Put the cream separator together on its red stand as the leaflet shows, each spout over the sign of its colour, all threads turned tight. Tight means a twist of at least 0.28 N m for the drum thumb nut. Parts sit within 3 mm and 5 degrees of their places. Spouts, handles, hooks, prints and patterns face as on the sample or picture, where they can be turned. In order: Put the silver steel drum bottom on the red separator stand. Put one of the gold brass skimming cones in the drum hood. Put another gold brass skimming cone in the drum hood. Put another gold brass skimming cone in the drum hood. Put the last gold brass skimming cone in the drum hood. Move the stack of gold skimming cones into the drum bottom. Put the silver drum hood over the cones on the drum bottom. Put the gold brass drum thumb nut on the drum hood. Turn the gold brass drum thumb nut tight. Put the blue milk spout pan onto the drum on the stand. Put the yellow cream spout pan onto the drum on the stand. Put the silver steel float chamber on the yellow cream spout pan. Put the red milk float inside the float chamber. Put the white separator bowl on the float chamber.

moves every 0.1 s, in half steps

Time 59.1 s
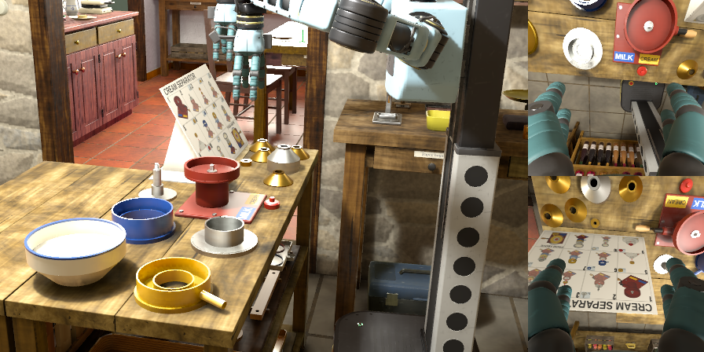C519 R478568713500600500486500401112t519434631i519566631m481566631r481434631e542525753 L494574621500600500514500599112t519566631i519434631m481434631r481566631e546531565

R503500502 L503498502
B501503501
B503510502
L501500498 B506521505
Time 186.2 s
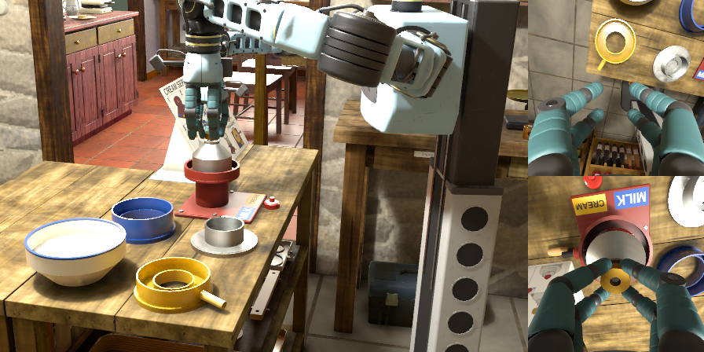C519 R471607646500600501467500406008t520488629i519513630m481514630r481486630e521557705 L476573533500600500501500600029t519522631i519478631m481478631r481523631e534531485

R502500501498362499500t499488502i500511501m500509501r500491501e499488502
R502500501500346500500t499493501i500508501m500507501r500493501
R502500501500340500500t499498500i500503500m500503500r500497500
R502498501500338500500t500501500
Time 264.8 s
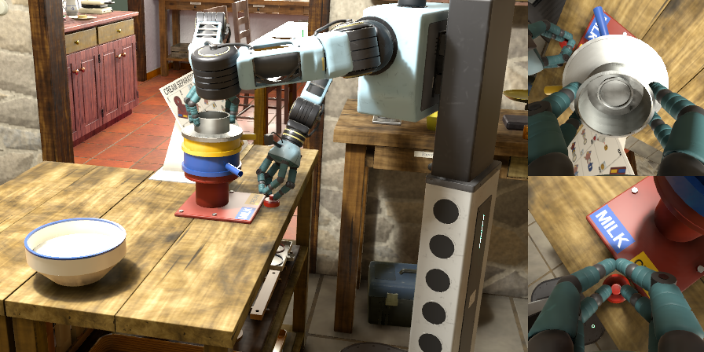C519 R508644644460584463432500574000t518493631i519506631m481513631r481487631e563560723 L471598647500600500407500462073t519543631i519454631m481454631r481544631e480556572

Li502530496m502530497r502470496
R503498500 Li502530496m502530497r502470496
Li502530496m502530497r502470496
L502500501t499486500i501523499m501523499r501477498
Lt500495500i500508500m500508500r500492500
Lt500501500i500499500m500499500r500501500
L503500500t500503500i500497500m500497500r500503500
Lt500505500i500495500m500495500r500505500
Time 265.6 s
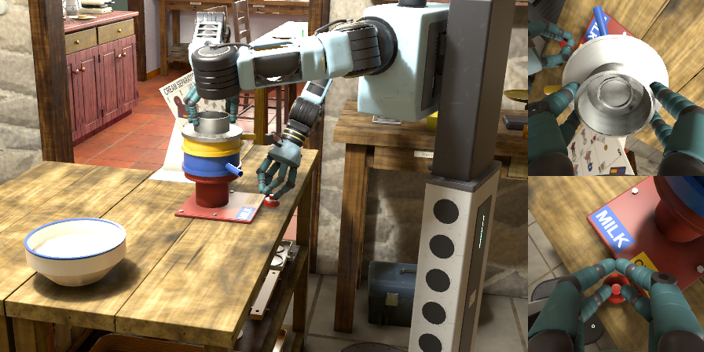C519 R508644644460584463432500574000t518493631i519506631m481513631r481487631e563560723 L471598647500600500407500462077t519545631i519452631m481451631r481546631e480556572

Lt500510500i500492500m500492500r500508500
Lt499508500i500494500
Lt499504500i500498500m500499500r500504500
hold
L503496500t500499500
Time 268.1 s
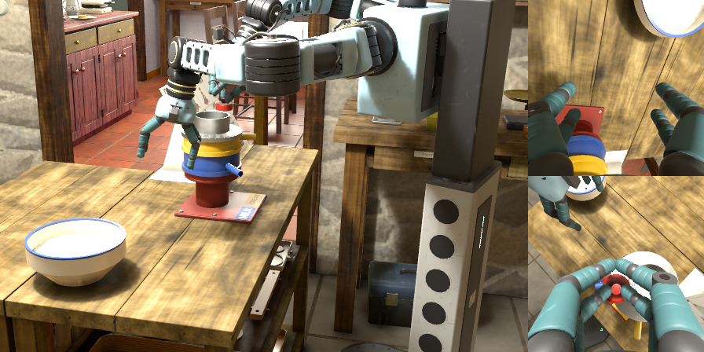C519 R476579634456584469444501583000t518493631i519506630m481513631r481487631e553529707 L450606588477597501403477501091t519553631i519446631m481447631r481553631e506545527

R447516573499504502500 L456572354499532522500
R464518566500504503500 L454572353500530520500
R478516554 L455570351501528518500e556478474
R489510532 L456562357503526517500e540492482
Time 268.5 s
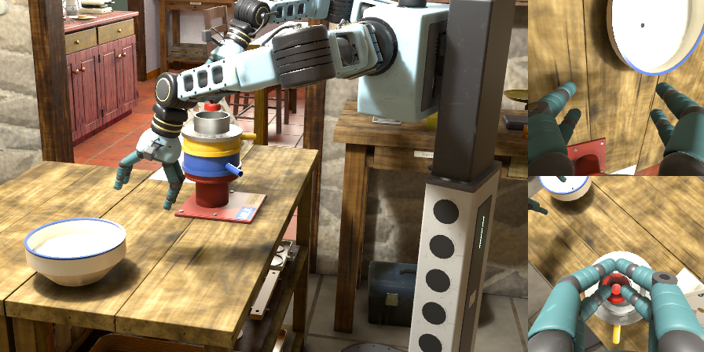C519 R470582644454584470446500584000t518493631i519506630m481513631r481487631e554533710 L442618565468594507407467517091t519553631i519446631m481447631r481553631e518540520

L459554363503522517500
L463542381502516514500
L469532400502512511500
R503498502 L475520425500508507500
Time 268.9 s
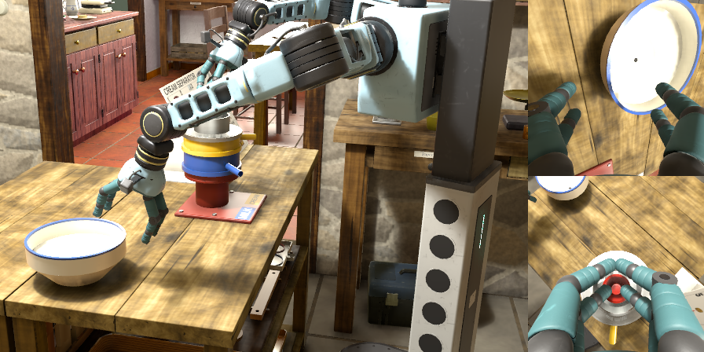C519 R469583645454584470446500584000t518493631i519506630m481513631r481487631e554534711 L436625546462592512412461525091t519553631i519446631m481447631r481553631e522539518

L482512447499506504500
L491506469
hold
hold
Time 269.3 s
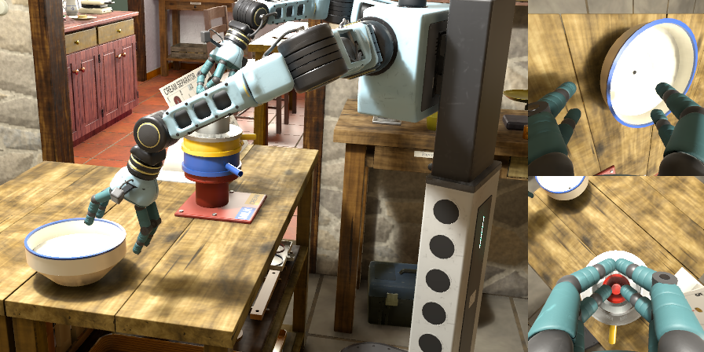C519 R469583645454584470446500584000t518493631i519506630m481513631r481487631e554534711 L434626541461591512413459527091t519553631i519446631m481447631r481553631e522540518

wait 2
R504504501 L502498501t500494500i500505500m500505500r500495500
R506510499 Lt500488500i500511500m500511500r500489500
R506522499 Lt500488500i500511500m500511500r500489500
R506530499 Lt500488500i500511500m500511500r500489500
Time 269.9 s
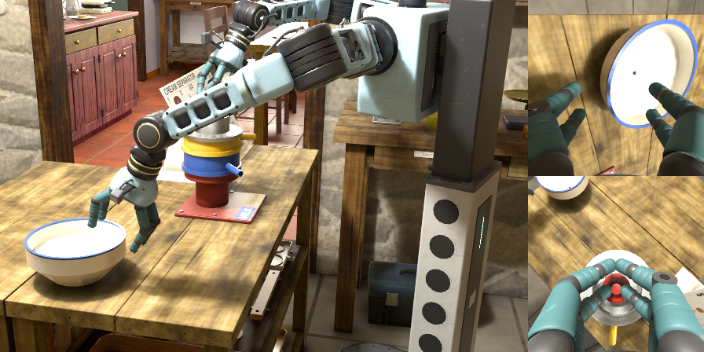C519 R469584645454584470446500584000t518493631i519506630m481513631r481487631e554534711 L434626541461591512413460527072t519543631i519454631m481455631r481545631e522540518

R504540501 Lt500488500i500511500m500511500r500489500
R504544501 Lt500488500i500511500m500511500r500489500
R504540501 Lt500490500i500511500m500512500r500488500
R503532502 Lt500495500i500511500m500506500r500494500
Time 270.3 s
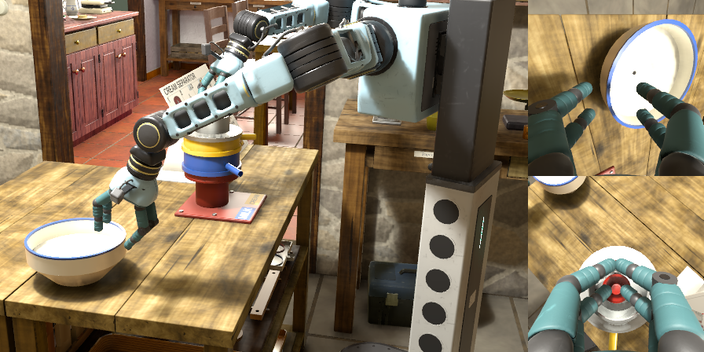C519 R469591645454584470446500584000t518493631i519506630m481513631r481487631e553537711 L434626541461591512413460527047t519529631i519466632m481467632r481533632e522540518

R504524501 Lt500497500i500505500m500505500r500495500
R503518500 Li500502499m500503499r500497499
R503512500 Lt500494499i500507498m500509498r500491498
R502508501 Lt500499500i500502500m500501500r500499500
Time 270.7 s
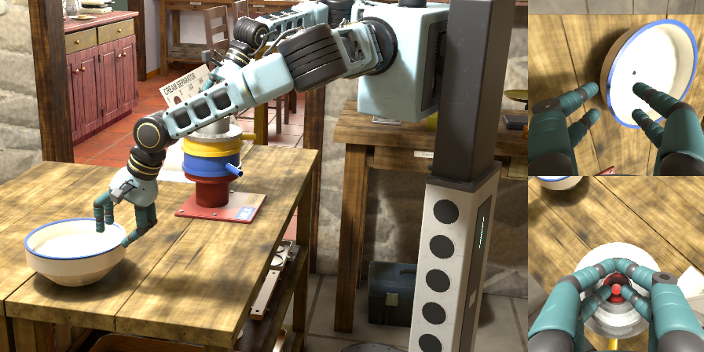C519 R470594645454584470446500584000t518493631i519506630m481513631r481487631e553539711 L434626541461591512413460527037t519526631i519473631m481473631r481527631e522540518

Lm500501500r500499500
hold
R504500501
hold
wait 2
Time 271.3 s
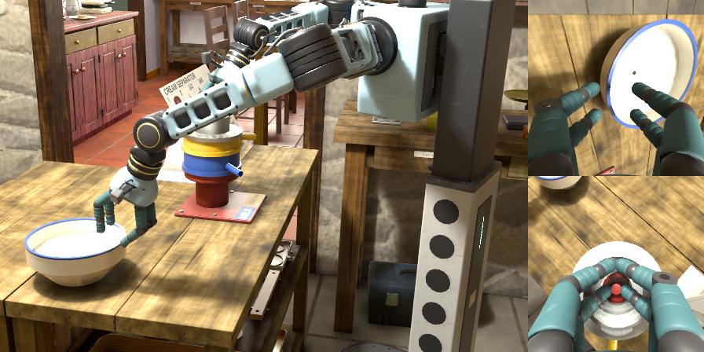C519 R470595645454584470446500584000t518493631i519506630m481513631r481487631e553539711 L434626541461591512413460527036t519526631i519474631m481474631r481526631e522540518

Rt500500499i500498499m500495499r500505498 L502518501t500495500i500506500m500505500r500495500
R502496501t500495500i500504500m500499499r500501499 L502540501502502501500
R502492501t500490501i500510501m500502500r500498500 L502554501t500495500i500506500
R503486500t500490501i500512501m500504500r500496500 L502556501t500495500i500506500m500505500r500495500
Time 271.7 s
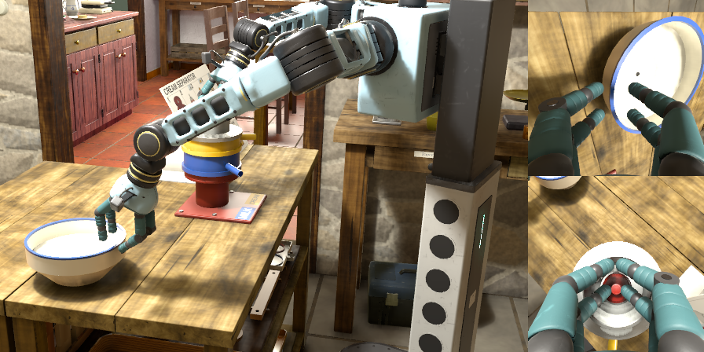C519 R469595645454584470446500584005t518489631i519509630m481514631r481486631e553539711 L434631541461591513413459528026t519521631i519479631m481478631r481522631e519541519

R503472500i500509501 L502544501t500495500i500506500m500505500r500495500
R506458502i500504500 L503532500t500495500i500506500
R510446510 Lt500495500i500506500m500505500r500495500
R519444521 Lt500495500i500506500m500504500r500496500
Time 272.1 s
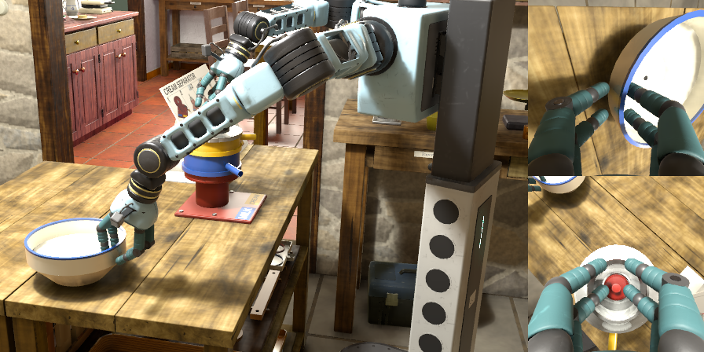C519 R470590645454584470446500584020t518482631i519518631m481517631r481483631e554537711 L434638541461591513413459528013t519515631i519485631m481483631r481517631e517543520

R534450542t500501500 Lt500495500i500506500m500504500r500496500
R547462561i500499500e544476559 Lt500495500i500506500m500504500r500496500
R565478584e559480575 Lt500495500i500506500m500504500r500496500
R578494604 Lt500495500i500501499m500504500r500496500
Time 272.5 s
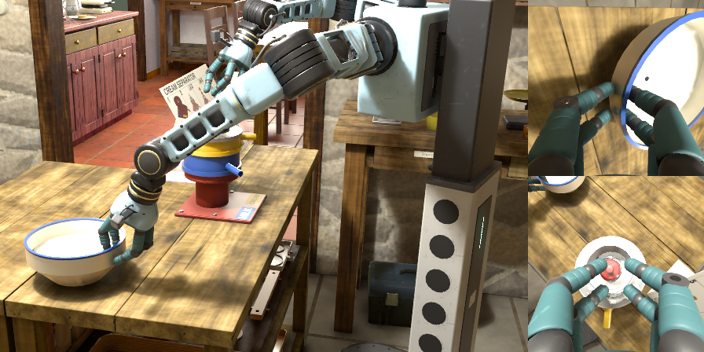C519 R476583654454583470446500584018t518483631i519517631m481517631r481483631e560533720 L434638541461591513413459528003t519509631i519491632m481488631r481512631e517543520

R590508618 Lt500500499i500500499m500505500r500496500
R596518627 Lt500500499r500495500
R599524629500500497500 Lm500505500r500498500
R600528627 Lt500486495i500519491m500516492r500483492
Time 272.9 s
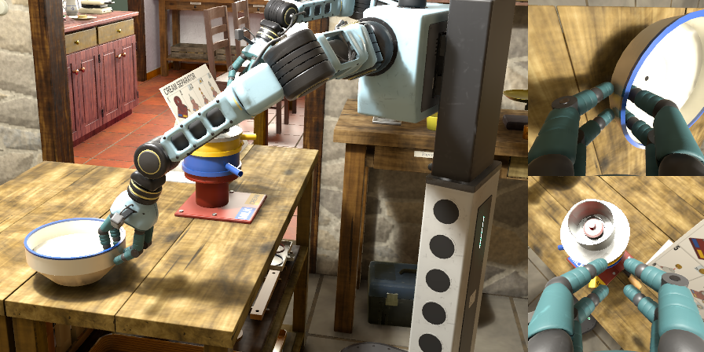C519 R490585673453583470446500584018t518483631i519517631m481517631r481483631e577534736 L434638541461591513413459528004t519510631i519490631m481491631r481510632e517543520

R595528621 Lt500475486i500535477m500532478r500467477
R588526611e615520549 L502498501t500468477i500543463m500541462r500458462
R575522597 Li500541464m500540464
R564516582 Lt500470478i500540465m500539465r500459463
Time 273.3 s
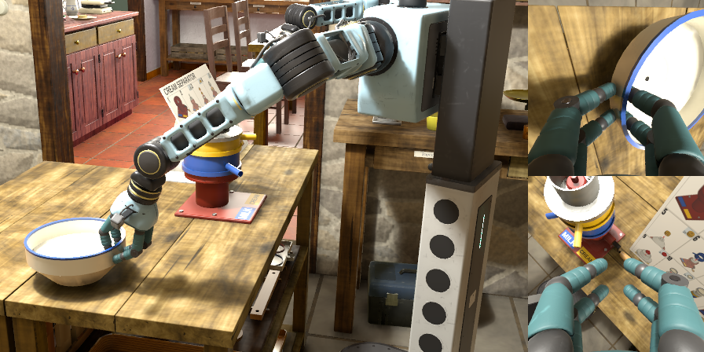C519 R503589691454583470446500584018t518483631i519517631m481517631r481483631e596537745 L434638541462591513413459528000t519507630i519494630m481494630r481508631e516543521

R550510561 Lm500538466
R537506544
R523502526
L503494500
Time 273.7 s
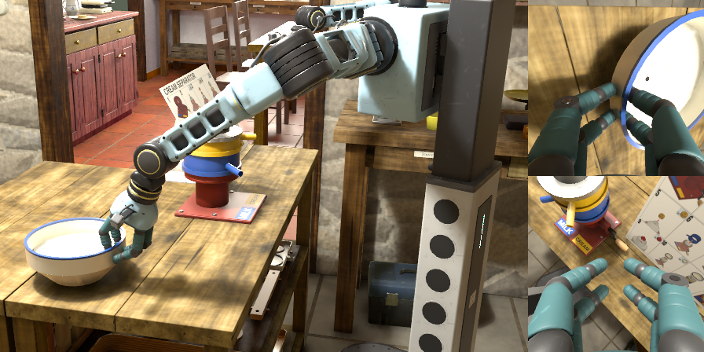C519 R510590699454584470446501584018t518483631i519517631m481517631r481483631e605539747 L434638541462592513413460528000t519507630i519494630m481494630r481508631e516543521

hold
L503490500
L502488501
L502482501
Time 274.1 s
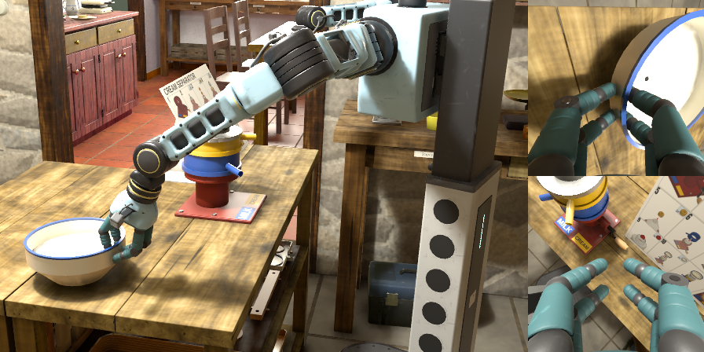C519 R510590700455584470446501584018t518483631i519517631m481517631r481483631e606539747 L434638541462592513413460528000t519507630i519494630m481494630r481508631e516543520

L504478501
L503474500
L503478500
L502482501500500503500
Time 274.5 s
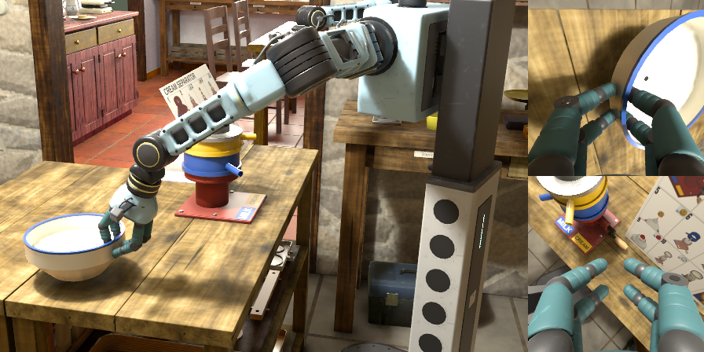C519 R510590700455584470446501584018t518483631i519517631m481517631r481483631e606539747 L434635541462592513413460528000t519507630i519494630m481494630r481508631e518542520

hold
Li500539466r500459462
L504494501
hold
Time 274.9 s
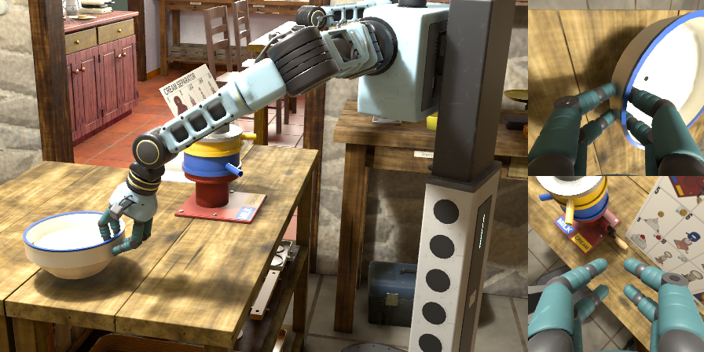C519 R510590700455584470446501584018t518483631i519517631m481517631r481483631e606539747 L434634541462592513413460528000t519507630i519494630m481494630r481508631e518542520

hold
L503480502501502506500
L503464502
L507444508502506504500
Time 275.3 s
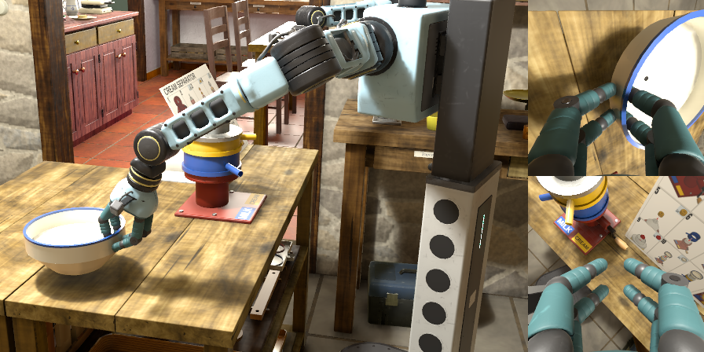C519 R510590700455584470446501584018t518483631i519517631m481517631r481483631e606539747 L434631541461591513413459528000t519507630i519494630m481494630r481508631e519541519

L513430517500510503500e531490488
L519416529500514503500e534490488
L525406540500518503500e542488486
L531398552500520503500i500539467r500459461
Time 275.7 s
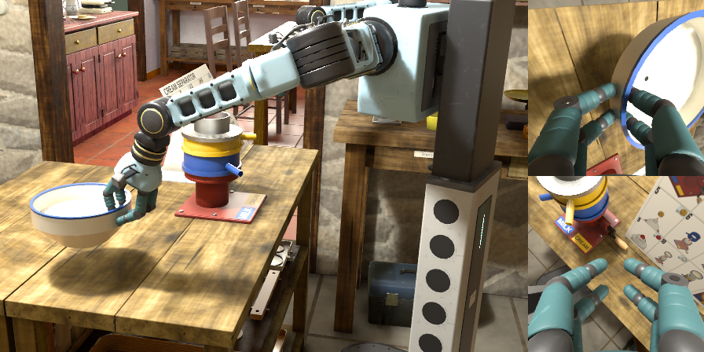C519 R510590700455584470446501584018t518483631i519517631m481517631r481483631e606539747 L436618545462591516416459535000t519507630i519494630m481494630r481508631e525539517

L537394564502524501500
L543394576502528501500
L548396584502530501500
L553400590500532503500
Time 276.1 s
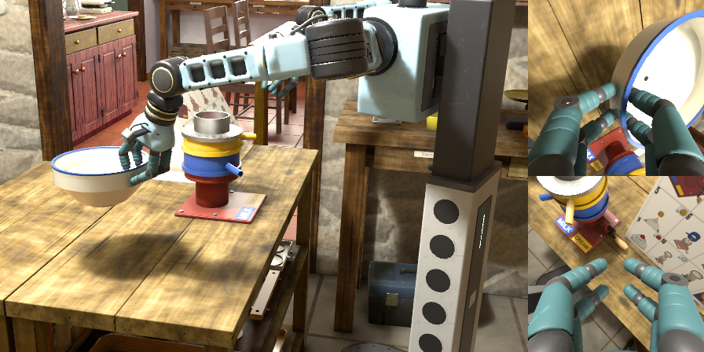C519 R510590700455584470446501584018t518483631i519517631m481517631r481483631e606539747 L443602557465591521422459547000t519507630i519494630m481494630r481508631e531536516

L555406594502534501500e514498498
L557410598502534501500e503508500
L559414602502536501500
L561420606502536501500
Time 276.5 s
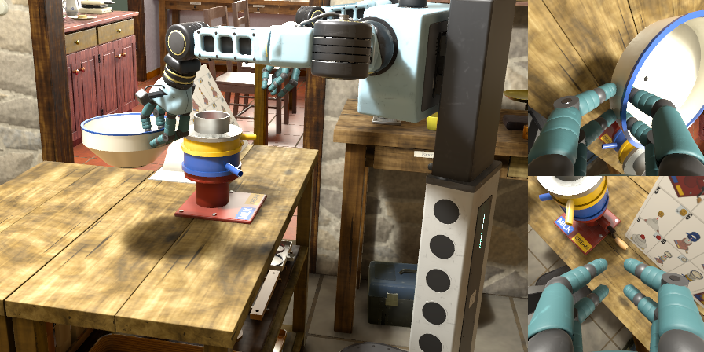C519 R510590700455584470446501584018t518483631i519517631m481517631r481483631e606539747 L452588573469591526432460561000t519507630i519494630m481494630r481508631e533536515

L563426608503536502500
L563432610503534502500
L565436614503534502500i500539468r500458460
L566444617502534501500
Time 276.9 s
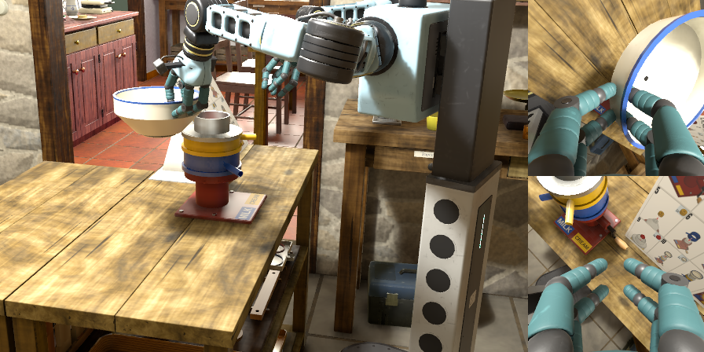C519 R510590700455584470446501584018t518483631i519517631m481517631r481483631e605539747 L461578590474591532444459572000t519507630i519494630m481494630r481508631e528537516

L567450618503532500500
L566460617503530500500
L565468614503528500500
L561478604504524501500
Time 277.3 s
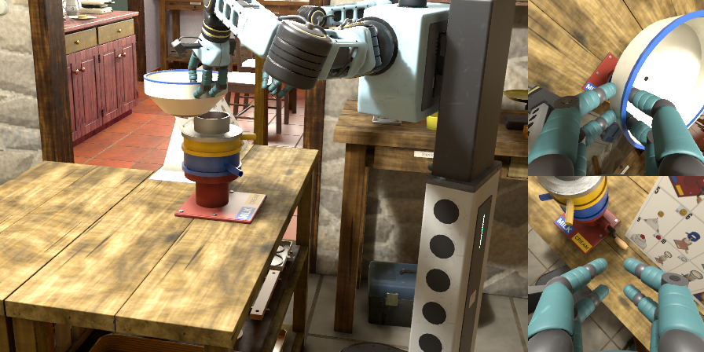C519 R510590700455584470446501584018t518483631i519517631m481517631r481483631e605539747 L471572609480592535457460581000t519507630i519494630m481494630r481508631e516539521

L555488594504520501500
L548496580504516501500
L541504567503512500500
L531506552502510501500
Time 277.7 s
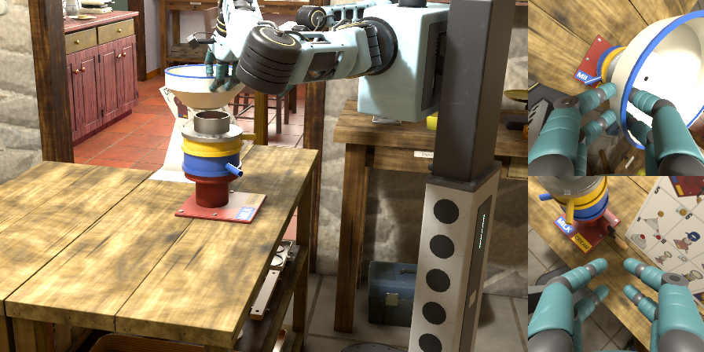C519 R510590700455584470446501584018t518483631i519517631m481517631r481483631e606539747 L478572621483592537464460584000t519507630i519494630m481494630r481508631e504543529

L525506538
L518504523503504502500
Li500538469
hold
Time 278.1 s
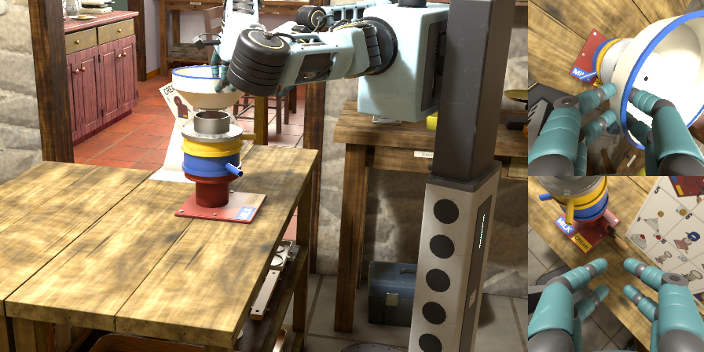C519 R510590700454584470446501584018t518483631i519517631m481517631r481483631e606539747 L481573625484591537466459585000t519507630i519494630m481494630r481508631e500544532

L503496500504500501500
hold
L500496500503500500500
hold
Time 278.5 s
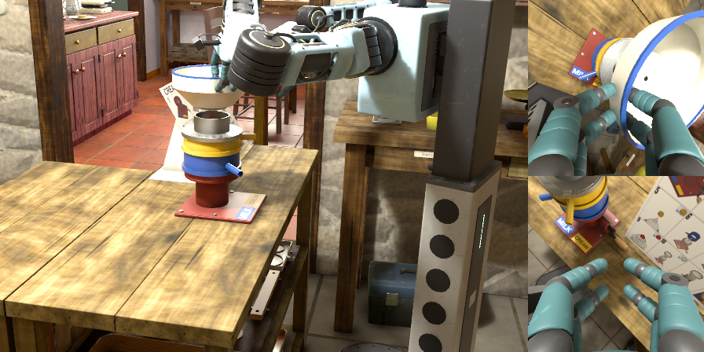C519 R510590700454584470446501584018t518483631i519517631m481517631r481483631e606539747 L481573625484591538466459584000t519507630i519494630m481494630r481508631e500544532

hold
hold
L504502498504500501500i500538470m500538467r500458459
L504508498506500502500
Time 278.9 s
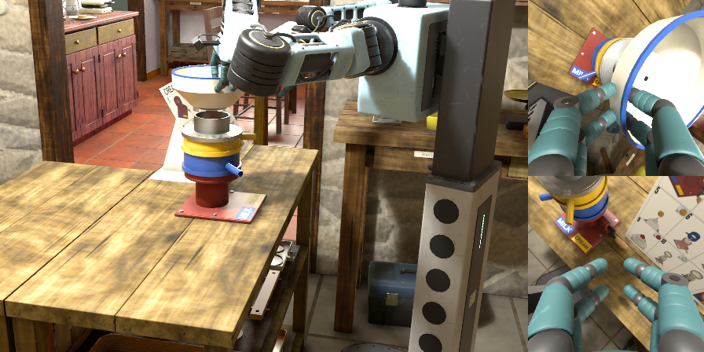C519 R510590700455584470446501584018t518483631i519517631m481517631r481483631e606539747 L481573625484591538465459584000t519507630i519494630m481494630r481507631e500544532

L504516498
L503522500
L503526500
L503524500
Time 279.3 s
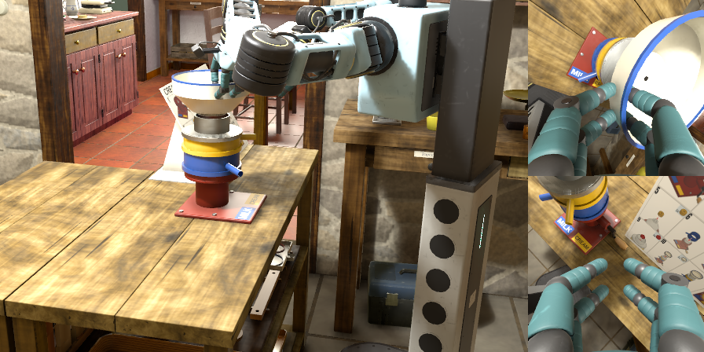C519 R510590700454584470446501584018t518483631i519517631m481517631r481483631e606539747 L481577625484591539466458584000t519507630i519494630m481494630r481508631e502544530

L504518498
L504512498
L504508498
L503504500
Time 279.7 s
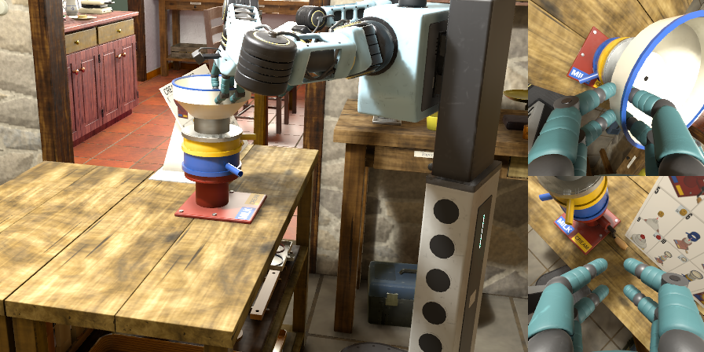C519 R510590700455584470446501584018t518483631i519517631m481517631r481483631e606539747 L481580625484591539466458584000t519507630i519494630m481494630r481507631e503544529

L503502500
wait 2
Lr500458458
hold
L503500500500500500500t500483491i500522488m500522486r500474483
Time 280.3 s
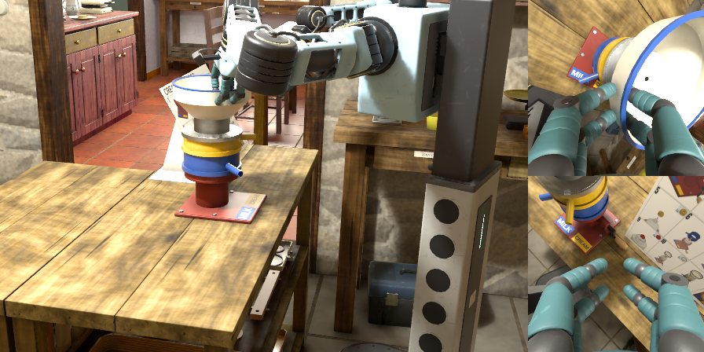C519 R510590700454584470446501584018t518483631i519517631m481517631r481483631e606539747 L481580625484591539466457584000t519507630i519494630m481494630r481507630e503544529

L503498500t500501500i500501500m500501500r500500501
Lt500502500i500498500m500498500r500502500
Lt500504500i500496500m500496500r500504500
Lt500509499i500489500m500489500r500509499
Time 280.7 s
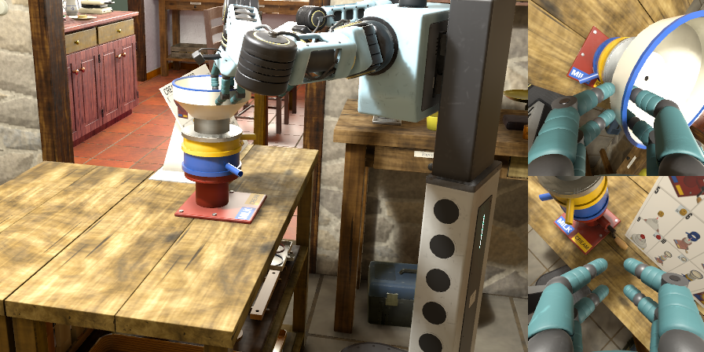C519 R510590700454584470446501584018t518483631i519517631m481517631r481483631e606539747 L481580625484591539466458584004t518511631i519490630m481491630r481512631e503544530

Lt500514499i500484500m500484500r500513499
Lt500511500i500489501m500488501r500510500
Lt500505501m500494501r500505500
hold
hold
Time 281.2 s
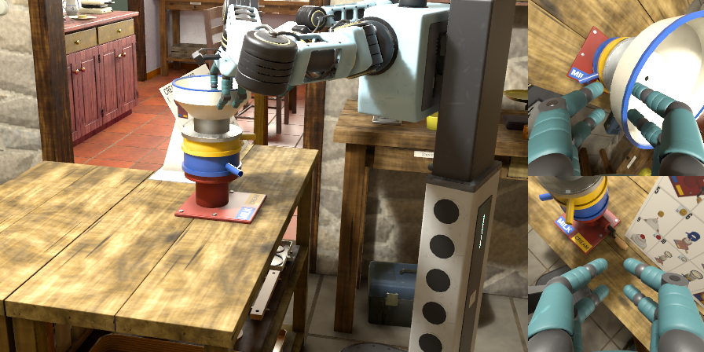C519 R510590700454584470446501584018t518483631i519517631m481517631r481483631e606539747 L481580625484591539466458584028t518523631i519478631m481478631r481522631e503544529

hold
L501496498
L501494498
L501490498
L503482500
L503468500
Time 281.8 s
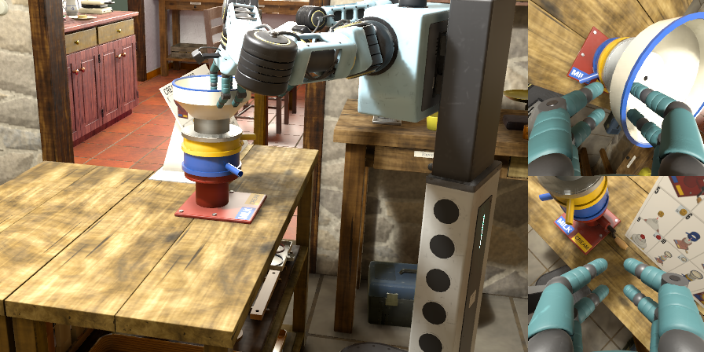C519 R510590700454584470446501584018t518483631i519517631m481517631r481483631e606539747 L481579625484591539466458584028t518523631i519478631m481478631r481522631e503544529

L503454500
L503444500
L501444491
L498450479
